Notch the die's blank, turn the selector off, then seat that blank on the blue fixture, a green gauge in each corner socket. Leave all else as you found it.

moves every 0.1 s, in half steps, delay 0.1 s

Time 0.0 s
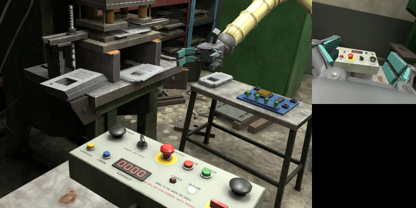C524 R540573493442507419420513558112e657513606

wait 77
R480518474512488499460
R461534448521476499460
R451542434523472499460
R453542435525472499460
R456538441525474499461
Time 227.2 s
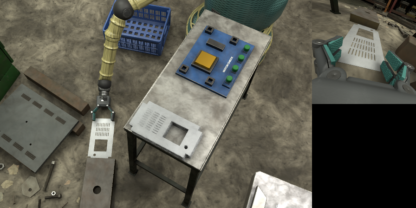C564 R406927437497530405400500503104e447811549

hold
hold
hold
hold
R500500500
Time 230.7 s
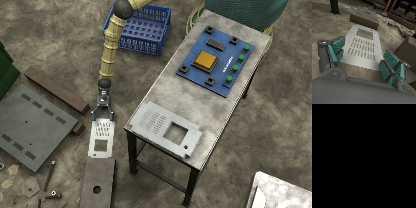C564 R406926437497530405400500504096e446810549

hold
hold
hold
hold
hold
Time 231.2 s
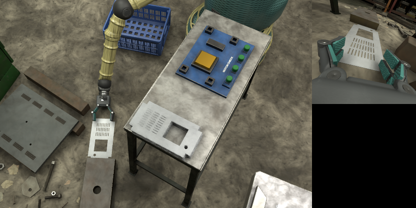C564 R406926437497531405400500504096e446810549

hold
hold
hold
hold
hold
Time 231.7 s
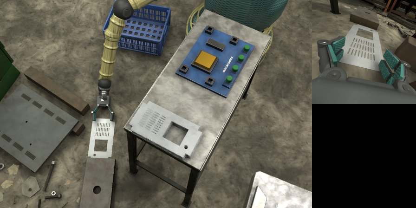C564 R406926437497531405400500504096e446810549

hold
hold
hold
hold
hold
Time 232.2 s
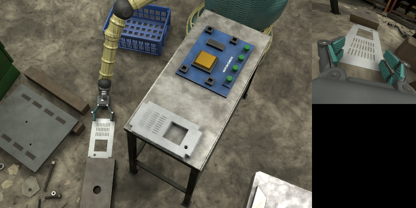C564 R406926437497531405400500504096e446810549

hold
hold
hold
hold
hold
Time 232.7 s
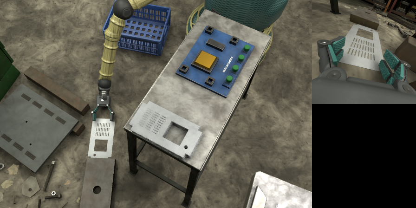C564 R406926437497531405400500504096e446810549

hold
hold
hold
hold
hold
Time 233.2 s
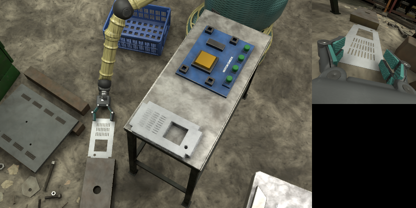C564 R406926437497531405400500504096e446810549

hold
hold
hold
hold
hold
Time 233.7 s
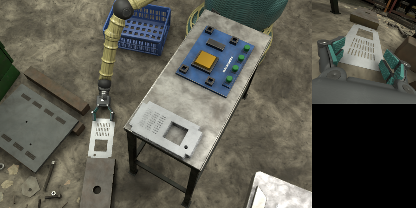C564 R406926437497531405400500504096e446810549

hold
hold
hold
hold
hold
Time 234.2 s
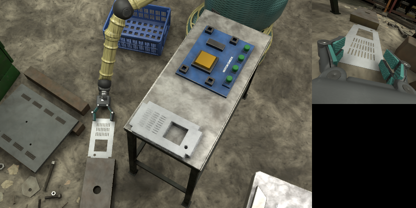C564 R406926437497531405400500504096e446810549

hold
hold
R500470500e496468499
R502456501
R498468499
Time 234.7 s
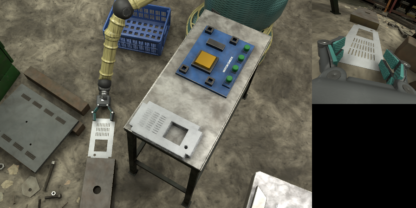C564 R406925437497531405400501504095e446807549

hold
R500500500
hold
R500498500
hold
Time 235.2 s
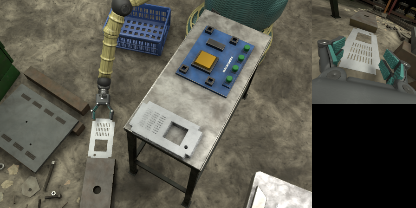C564 R406921437497531405400500504095e445804549

hold
hold
hold
hold
R502492501
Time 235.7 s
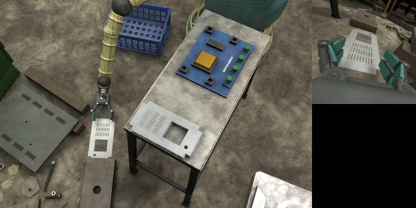C564 R406921437497531405400500504095e445804549

R515456507503500500500
R531416513506500500500
R537394515507500501500e487376525
R541398516508500499500e495378522
R541396516508500499500e499382526
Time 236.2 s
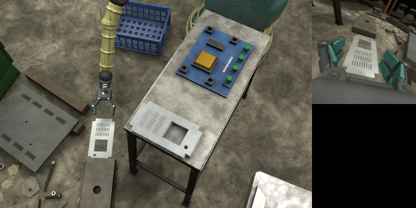C564 R411906439496534406400500504095e442786554

R540396515e505386528
R538396517506498500500e511390527
R538398517508498499500e516392527
R538394517508498499500e522392529
R540396515508500499500
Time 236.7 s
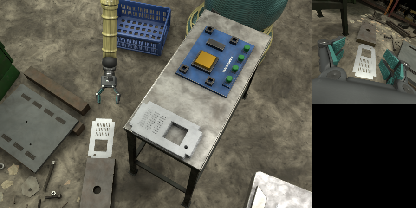C564 R422878444496539408400500505095e444755561

R540396515506500500500
R541396516506498500500
R538398517508498499500
R538396517508500499500
R538396517508500499500
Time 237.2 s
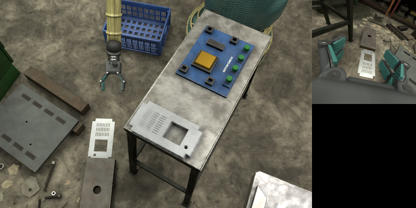C564 R432850448496545411400500505095e453728570

R538398517
R538396517506500500500
R538396517508500499500
R540394515508500499500
R538398517508500499500
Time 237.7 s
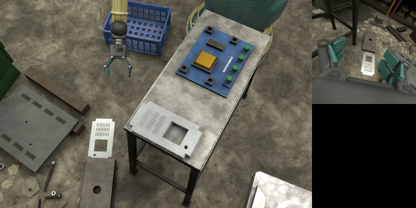C564 R443822453495551414400500505095e465705583

R540398515507498501500
R538398517506498500500
R538396517507500498500
R538398517507500498500e471520599
R541398516507500501500e477520583
